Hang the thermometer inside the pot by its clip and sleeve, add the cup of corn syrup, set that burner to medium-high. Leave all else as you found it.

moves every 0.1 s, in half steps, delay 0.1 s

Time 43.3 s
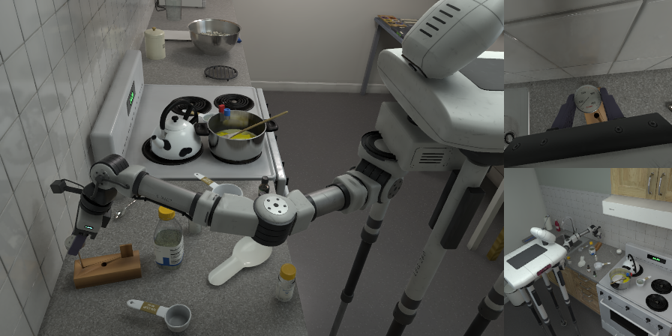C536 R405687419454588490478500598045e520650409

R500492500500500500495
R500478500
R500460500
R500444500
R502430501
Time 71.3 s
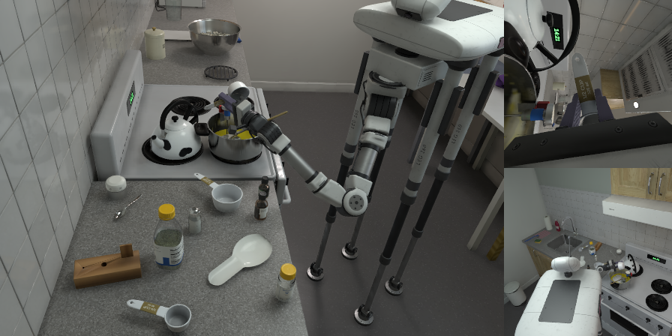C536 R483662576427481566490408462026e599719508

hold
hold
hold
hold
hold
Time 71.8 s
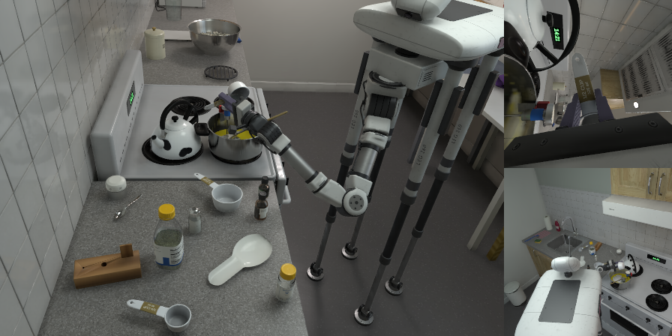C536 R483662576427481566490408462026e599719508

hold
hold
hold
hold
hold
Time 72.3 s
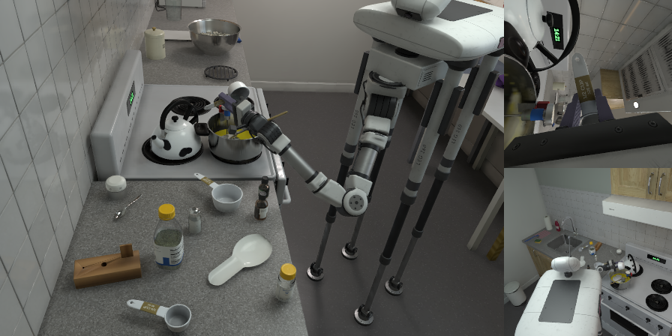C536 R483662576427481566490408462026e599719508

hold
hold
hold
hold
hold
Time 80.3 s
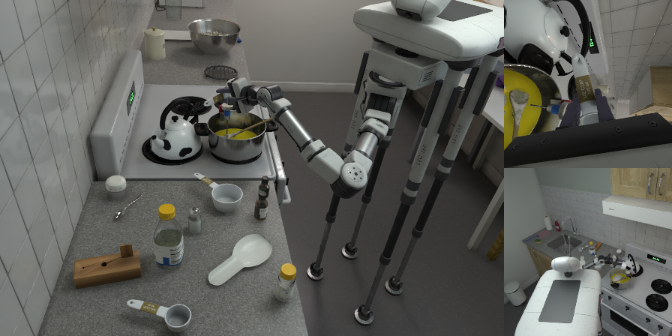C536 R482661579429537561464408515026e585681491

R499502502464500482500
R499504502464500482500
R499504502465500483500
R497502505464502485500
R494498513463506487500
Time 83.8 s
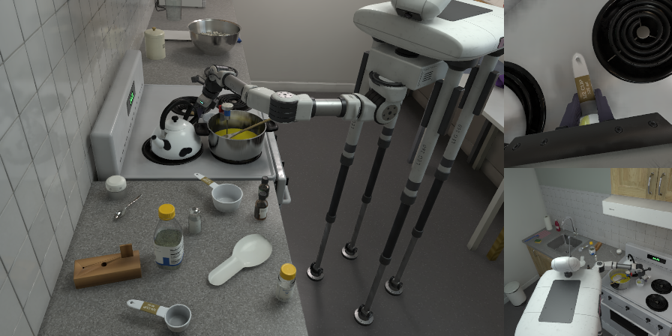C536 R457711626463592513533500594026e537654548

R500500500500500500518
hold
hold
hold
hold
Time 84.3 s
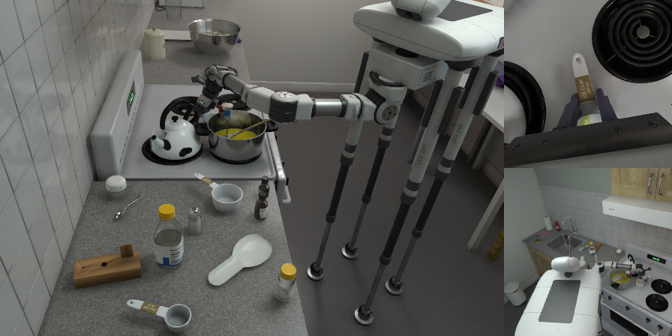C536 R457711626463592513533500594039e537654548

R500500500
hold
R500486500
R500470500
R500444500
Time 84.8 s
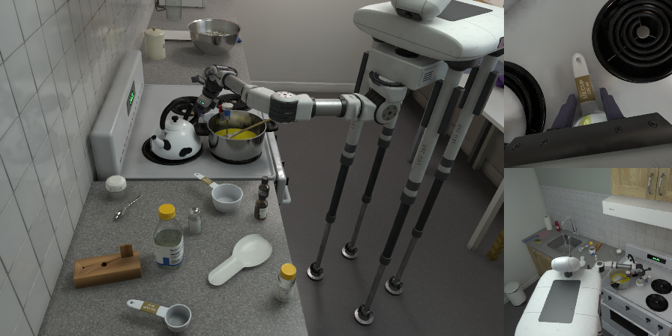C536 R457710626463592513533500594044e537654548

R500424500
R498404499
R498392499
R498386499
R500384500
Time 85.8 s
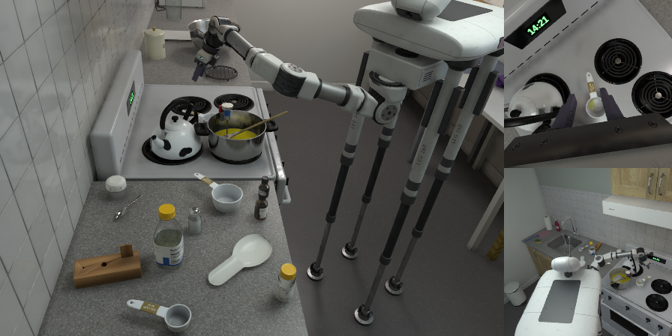C536 R458664626463592513533500594044e539631553

hold
hold
hold
hold
hold
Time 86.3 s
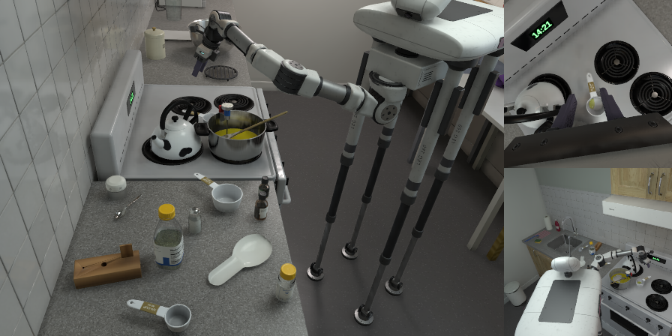C536 R458661626463592513533500594044e540630554

hold
hold
hold
hold
hold
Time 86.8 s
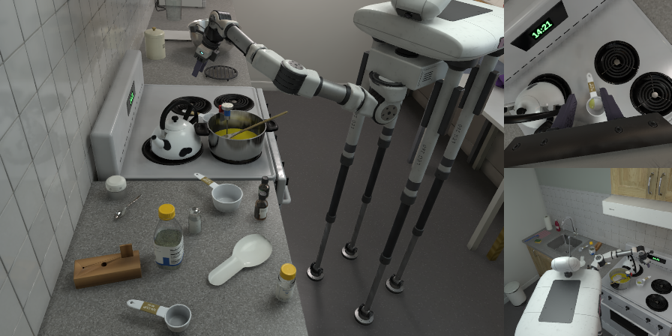C536 R458661626463592513533500594044e540630554

hold
hold
B499500501
B494499503
B487497507
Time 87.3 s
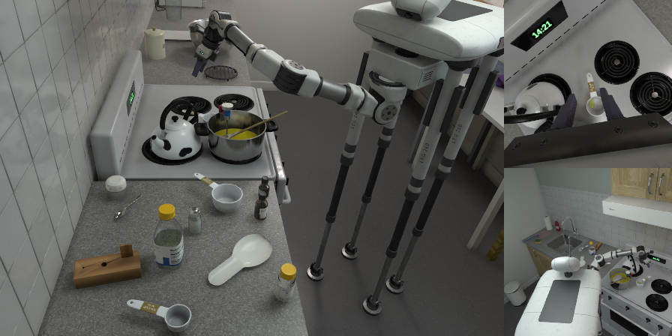C536 R458661626463592513533500594044e540630554

B478495512
B469493518
B462492522
B455490526
B449489529
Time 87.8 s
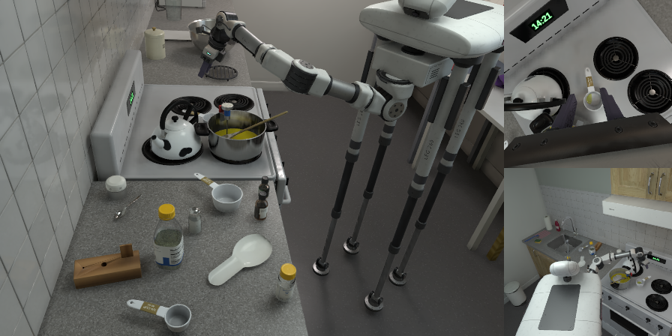C536 R465661625462592511529500596044e550630558

B443487532
B438486535
B434485538
B431484540
B429483541
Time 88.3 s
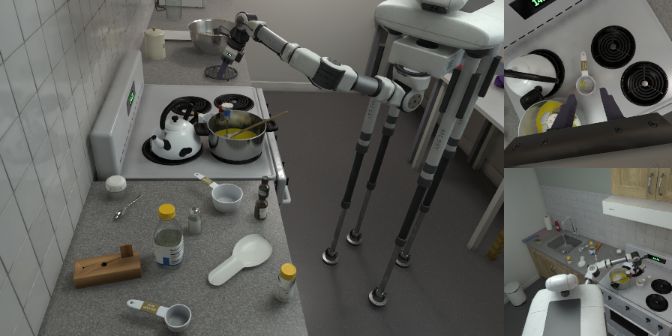C536 R482661625461592507517500599044e575630568

B427482542
B427482542
B428483541
B429484540
B432484539
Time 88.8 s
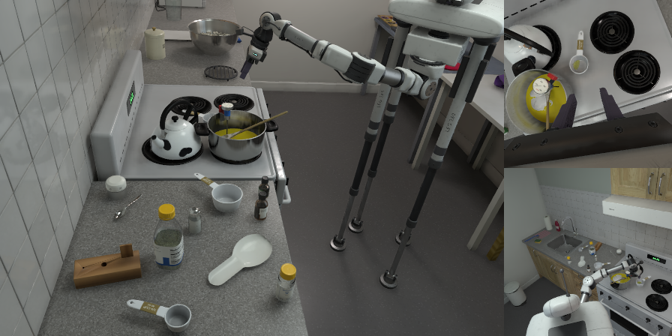C536 R504661628460592501502500600044e604630586

B435485538
B439486535
B444487532
B450488529
B457490525
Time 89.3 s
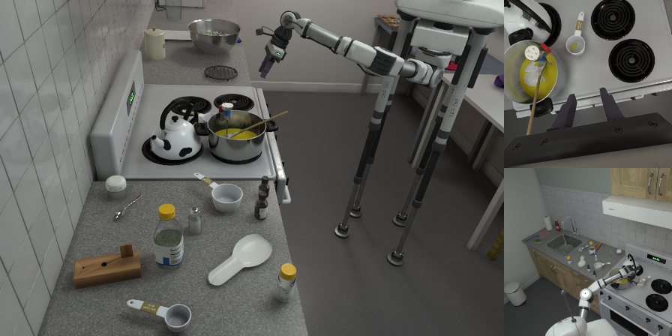C536 R523661633461592496489500599044e627630604

B464492521
B472494516
B480496512
B488498507
hold
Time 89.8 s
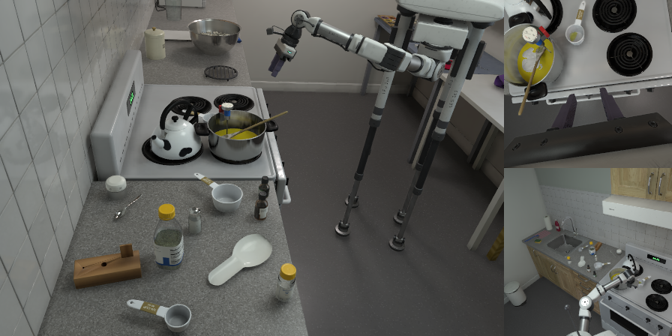C536 R532661637461592493482500598044e639630615

hold
hold
hold
hold
R508502491499500504521
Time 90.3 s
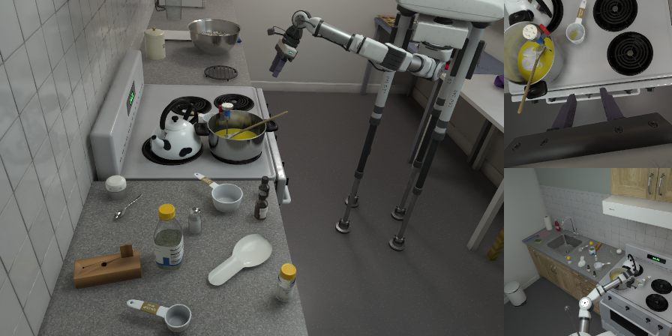C536 R533661637461592493482500598044e639630616

R519504476500500507500
R532506457498502513500
R544508443498502518500
R556512429499502523500
R560514423496502527500
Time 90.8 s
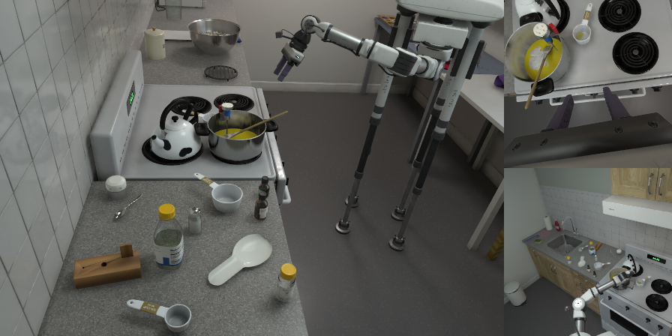C536 R538662629453588492482500598063e649631605

R561518418497502529500
R557522418497502529500
R552532417497502529500
R547542418497504529500
R540552421496504531500
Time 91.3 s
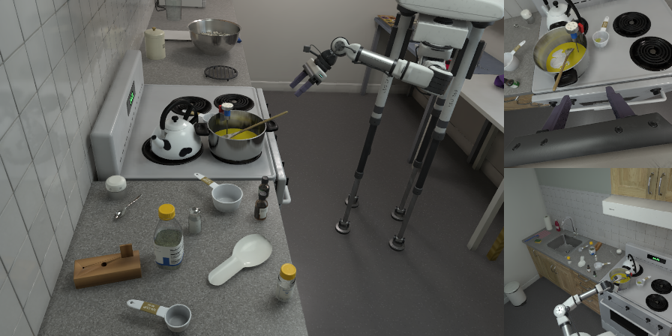C536 R553667608432573490484499599065e678640587

R533558423496502531500
R524566429496502531500
R515574433497502529500
R507582440497502529500
R504584442497502529500
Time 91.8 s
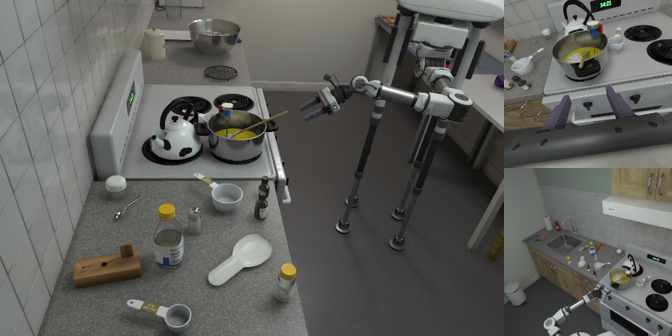C536 R561683588415551489487499599065e700663581

R500586444495502528500
R498586443495502528500
R499588446495502528500
R500586444497502529500
R500586447498502528500
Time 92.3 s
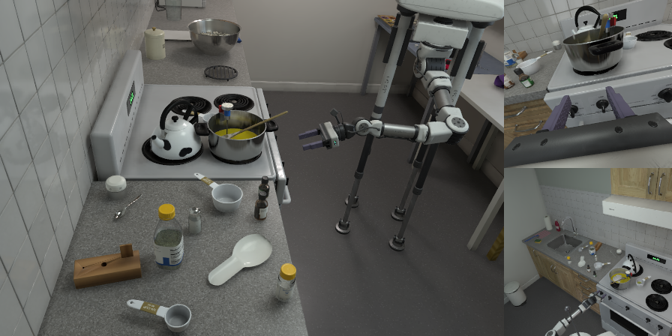C536 R561705573405528490489499599065e707688586

R501584445496502527500
R501578450497502525500
R499568456497500522500e463522511
R500550468498500518500e468528515
R501534481498500511500e478522511
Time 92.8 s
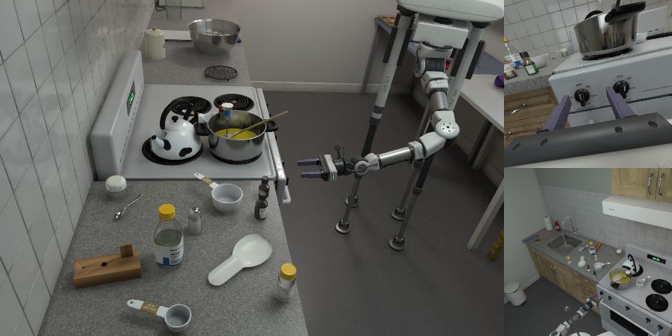C536 R561726560401505491491500600065e702693589

R501514488498500506500e488508504
Re496504502
hold
hold
R491506496501500498467
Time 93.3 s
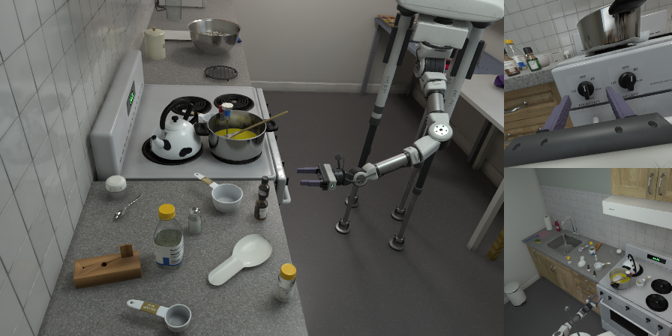C536 R561730557400500491491500600065e699696590

R478512493
R465516488
R460516484500498500500
R460512487
R464508492
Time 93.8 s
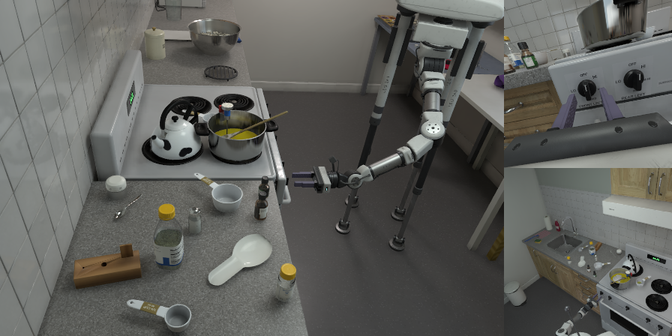C536 R555733555400500491491500600036e690696591

R469502496
R475500497
R485500497
R494500498
hold
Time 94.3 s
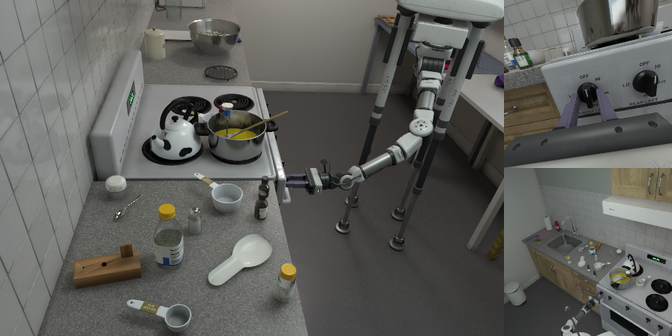C536 R548734554400500490490500600032e680695593

hold
R500500500500500500468
hold
hold
hold
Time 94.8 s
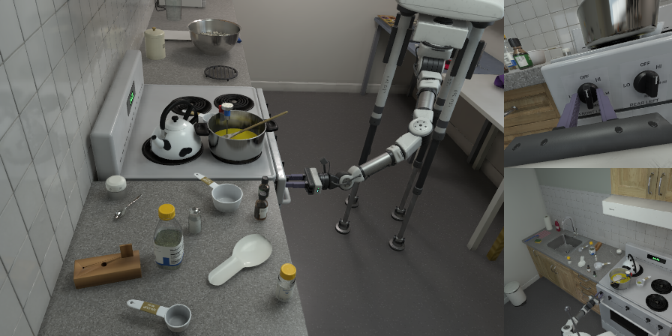C536 R548734554400500490490500600032e680695593

hold
hold
hold
hold
R501500498496500499500
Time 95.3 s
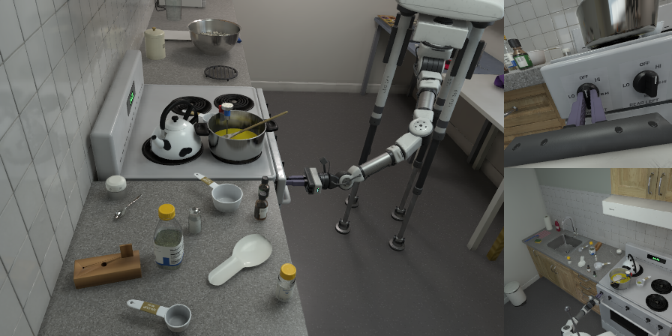C536 R548734554400500490490500600011e681695593

R501500498482500498500
R501500498462500496500
R501500498440500493500
R499500497422500493500
R499500497411502492500
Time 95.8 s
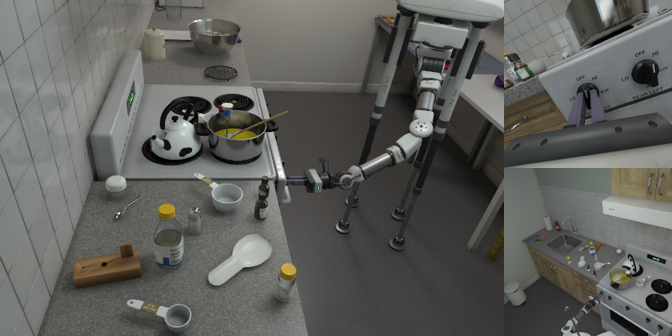C536 R548734554401500490490525596011e681697594

R499500497405502490500e501506503
R501500498402502491500e500500500
R501500498402502491500e497494498
R499500497402502491500
R499500497406502489500e497496498
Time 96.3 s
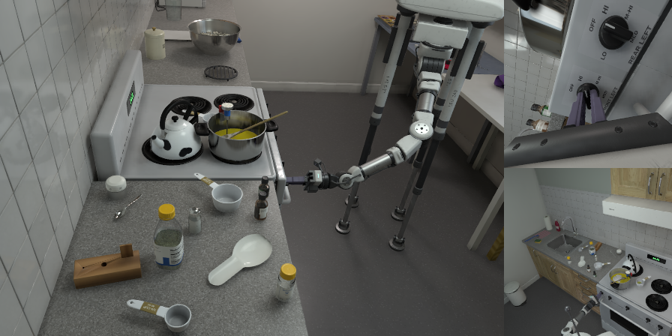C536 R548734554401500490495588547011e682699595

R499500497414502492500e497492498
R499500497428502492500
R499500497447502493500
R499500497467502495500
hold
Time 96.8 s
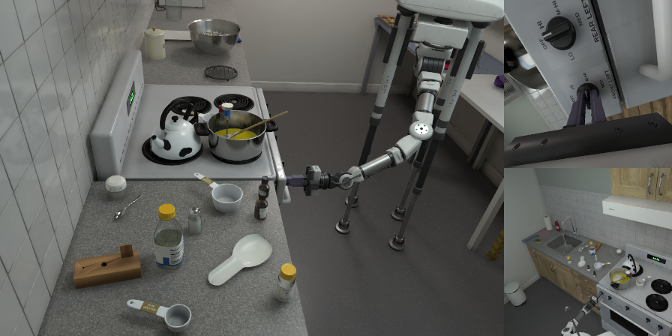C536 R548734554401500490502598481011e682699595

hold
hold
R499500497500500500529
hold
R499500497501500498500
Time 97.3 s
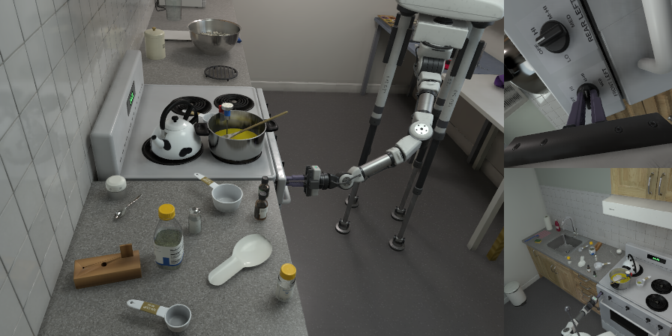C536 R548734554401500490502597474011e682700595

hold
hold
hold
hold
hold
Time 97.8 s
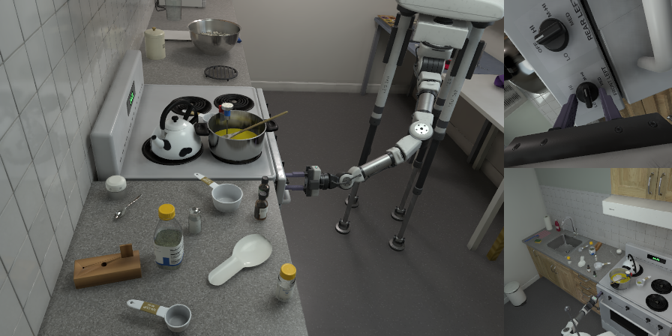C536 R548734553401500490503597475040e682699595

R507500500
R519498504
R538498504
R559498506e566498485
R573500507e579494484
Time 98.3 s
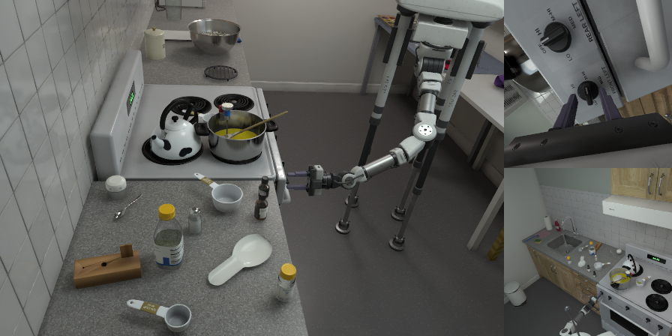C536 R551734554401500490503597475040e687700594

R578500507e584496487
R568500508
R549500507
R528498505
hold
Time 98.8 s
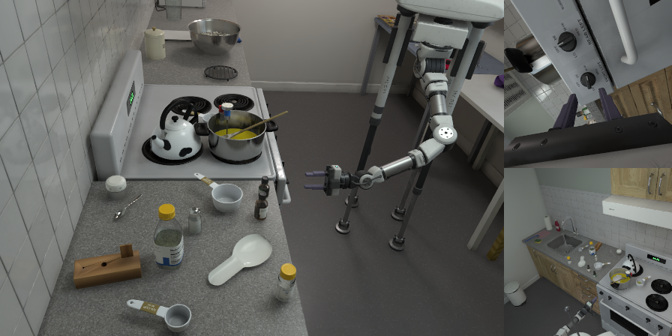C536 R569734556401500490503597475040e705700592

R503500499
hold
hold
hold
hold
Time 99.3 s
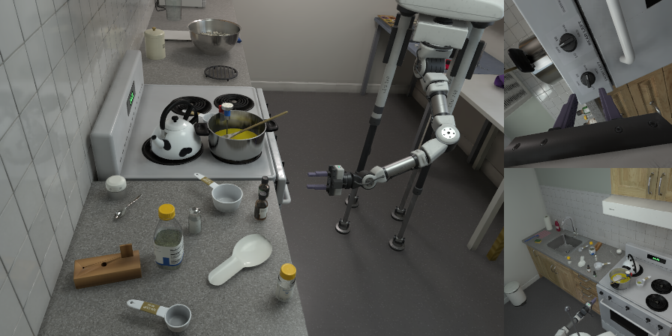C536 R570734556401501490503597475040e707699591

hold
hold
hold
hold
hold
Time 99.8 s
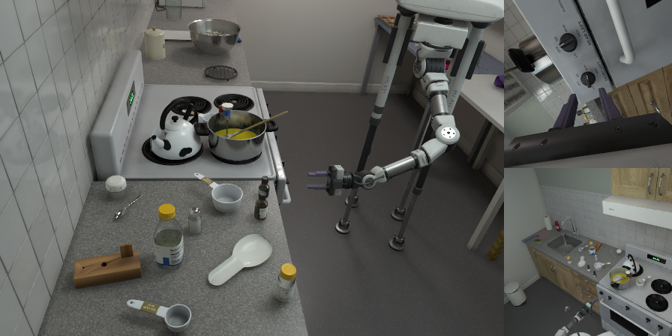C536 R570734556401501490503597475040e707699591

hold
hold
hold
hold
hold
